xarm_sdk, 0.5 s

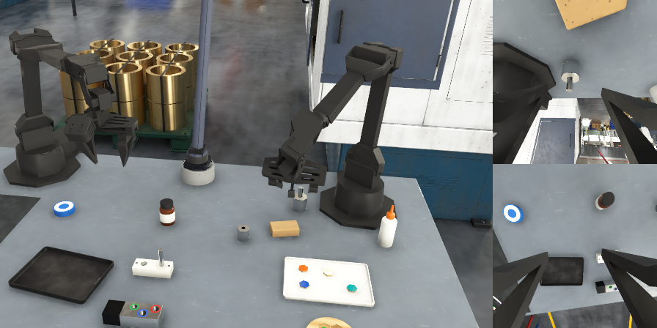R 327 -114 213, -3 4 -100, 2 100 4, 66. L 160 299 103, -63 4 -78, -8 -100 1, 66. Camera 1200 336 724, -87 -14 -48, -17 98 3
right.set_servo_cartesian([326.7, -113.6, 213.3, 177.9, -1.5, 179.0])
right.set_gripper_position(850)
left.set_servo_cartesian([160.3, 299.2, 103.3, 179.3, 38.9, -4.8])
left.set_gripper_position(850)

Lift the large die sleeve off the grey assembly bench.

right.set_servo_cartesian([326.7, -113.7, 213.5, 177.9, -1.5, 179.0])
left.set_servo_cartesian([147.8, 305.3, 69.3, 180.1, 40.3, -10.4])
